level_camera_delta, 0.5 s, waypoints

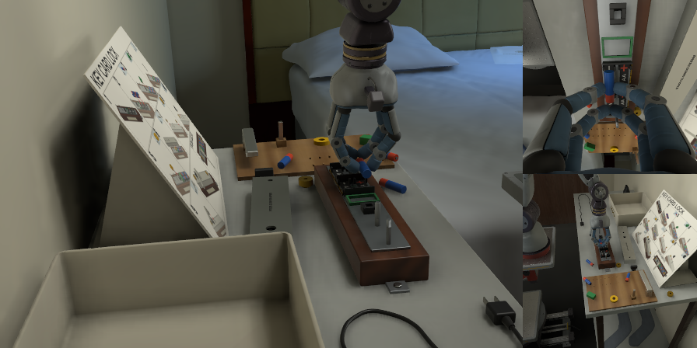R 132 324 898, -1 99 14, -100 0 -8, 9, tips 18 -12 146, 18 12 146, -18 6 144, -18 -6 144. Camera 1205, -2 36 93, 100 5 0

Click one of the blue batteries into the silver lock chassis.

R500508498499500500491t500507497i500491497m500496498r500504498
